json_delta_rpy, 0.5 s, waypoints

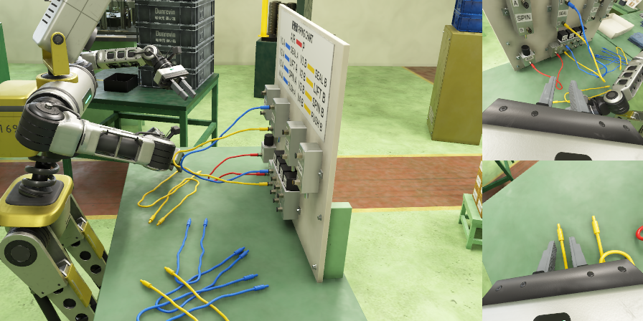R 331 304 27, 31 59 -74, 89 -46 0, 26. L 378 340 280, 61 -61 -51, -71 -71 0, 26. Base. Camera 383 -1331 758, 10 91 -39, 99 -9 3

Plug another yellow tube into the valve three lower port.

{"right": {"position": {"x": -0.1, "y": 3.2, "z": -11.2}, "rotation": {"roll": 0.1, "pitch": 0.0, "yaw": 0.0}, "grip": 0.00}, "left": {"position": {"x": 0.1, "y": -0.1, "z": 0.0}}, "base": {"forward": 0.1, "left": 0.0, "turn_left": 0.0}}
